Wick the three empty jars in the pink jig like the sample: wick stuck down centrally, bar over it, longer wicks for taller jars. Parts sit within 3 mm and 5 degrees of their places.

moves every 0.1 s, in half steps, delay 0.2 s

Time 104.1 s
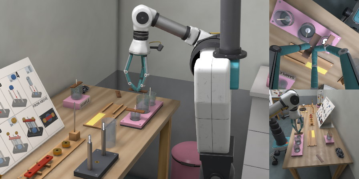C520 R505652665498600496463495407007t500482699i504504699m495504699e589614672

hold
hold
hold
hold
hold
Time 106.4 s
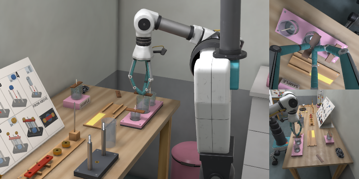C520 R508659667502600503462503407007t500482699i504504699m495504699e592608672

hold
hold
R501498498m512492494
R501496498t500506498i495495496m505496496
Rt500498500i509503500m492504500
Rt500493501i518509501m483509501
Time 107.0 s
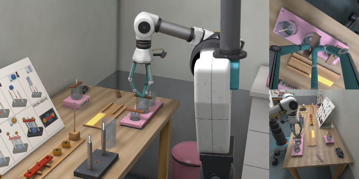C520 R508661667502600503462503407007t500482699i504504699m495504699e593609672

Rt500491501i519510501m483509501
Rt500494501i512507501m488506501
hold
hold
R501484498
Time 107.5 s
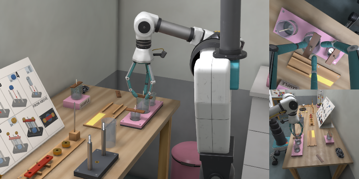C520 R508660667502600503462503407040t500473700i523513700m477513699e593609672

R501470498
R497450505
R493442517500504500500
R481458542500520500500
R468484567500538500500
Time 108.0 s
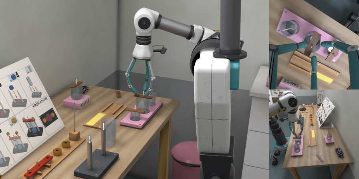C520 R507654668502600503462503408040t500474700i523513700m477513700e591607673

R458514589499552502500
R452532604499558502500
R451542610501560503500
R450546612501560503500
R448546611501558503500
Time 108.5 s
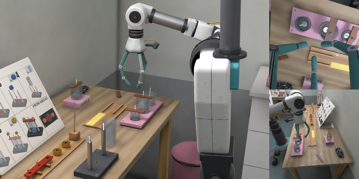C520 R498656687502600501432502426040t500474700i523513700m477513700e584599676

R450546612501558503500
R450546612503558504500
R450544612503560504500
R452544604503558504500e401450505
R456542592503554504500e396468502
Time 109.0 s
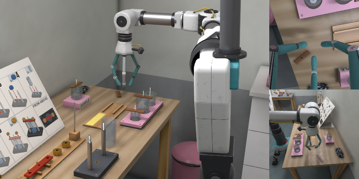C520 R487667711502600499408501462040t500474700i523513700m477513700e569584679

R469538565503538504500e417482497
R480530539e440488497
R493518517
hold
hold
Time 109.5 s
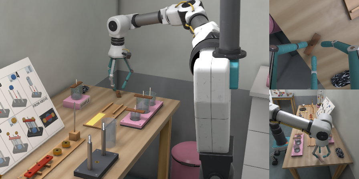C520 R480675725500600500401500487040t500474700i523513700m477513700e554578678

R503496495500500500500
hold
hold
R503504495
R503510495
R503518495e486498497
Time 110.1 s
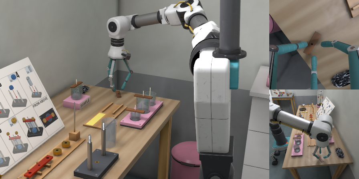C520 R480676725500600500401500487040t500474700i523513700m477513700e554578678

R503520495
R503518495
R503516495
R505510496
hold
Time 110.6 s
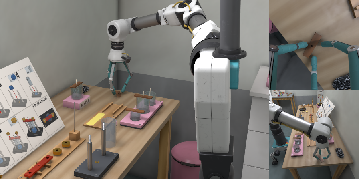C520 R480680725500600500401500487040t500474700i523513700m477513700e552578678

hold
Rt500503500i497498500m503499500
Rt500505500i495497500m505498500
Rt500505500
Rt500505500i495497500m504497500
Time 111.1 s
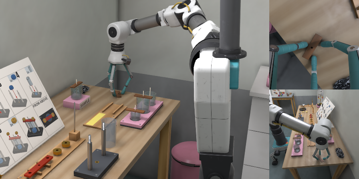C520 R480681725500600500401500487035t500476700i521512700m479512700e552578678

Rt500505500i495497500m504497500
Rt500505500i495497500m504497500
Rt500500499i495497500m505497500
Ri495496500m505497500
Ri495496499m505496499
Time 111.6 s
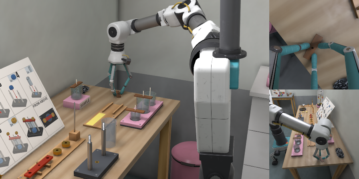C520 R480681725500600500401500487023t500481700i514509700m485509700e552578678

Ri494496499m505496499
Rt500499500i494496499m505497499
Rm504497500
Ri496496500m504497500
Ri496497500m504497500
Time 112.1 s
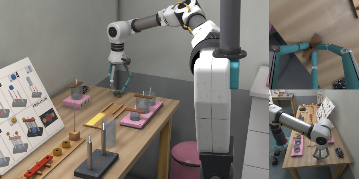C520 R480681725500600500401500487015t500477699i508505700m492506699e552578678

Rt500501500i495496500m504497500
Rt500501500m504497500
Rt500503499i496497497m503498498
Rt500508498i491494495m508495496
Rm508495496
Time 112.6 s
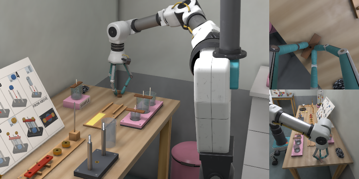C520 R480681725500600500401500487012t500476700i505504700m494503700e552578678

hold
Rt500506499i490494496m510495496
Rt500507498i489493495m511494495
Rt500508498i487492495m512494495
Rt500509497i486492494m513493494
hold
R502492497
R502482497
R509464489500496500500
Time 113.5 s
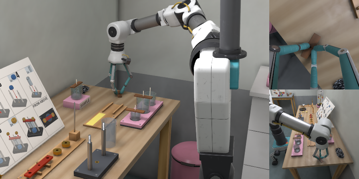C520 R480681725500600500401500487007t500480698i504503699m495502699e552578678

R523444474500486500500
R544434454500470500500
R562432434500450500500
R574438420500436500500
R579444411500430500500
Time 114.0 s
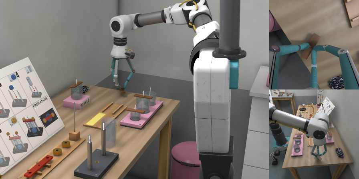C520 R486671719500600500404500472007t500480698i503502699m495502699e565579679

R580446409500430500500e596650480
R580446409498430499500e573636472
R585446412499430497500e563596469
R586444411499430497500e565558470
R581454417499434497500e563526473
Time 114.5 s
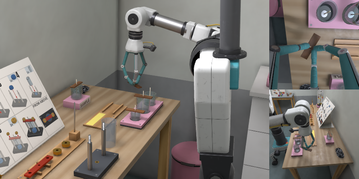C520 R502659701498600500430499428007t500480698i503502699m495502699e586608674

R570466427499440497500e563498478
R551484446499454497500e551492482
R534504464e537492486
R518512480e521498491
Re509498496
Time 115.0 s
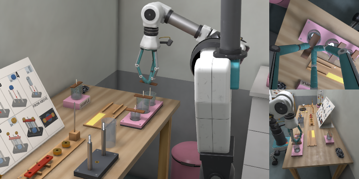C520 R515654687499600500463500407007t500480698i503502699m495502699e598611669

hold
hold
hold
R500502496501500498500
R499506497501502494500
R497508496
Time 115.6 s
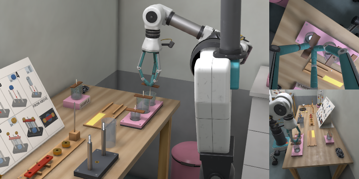C520 R516655687499600499464499407007t500480698i503502699m495502699e599611669

R499510497
R499510497501502498500
R502510497
R500512496
R502514497
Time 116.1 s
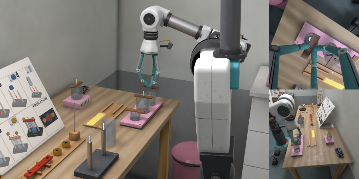C520 R516658686503600500463501407007t500480698i503502699m495502699e598610669

R502518497
R504522497
R502524497
R501520498
R501512498
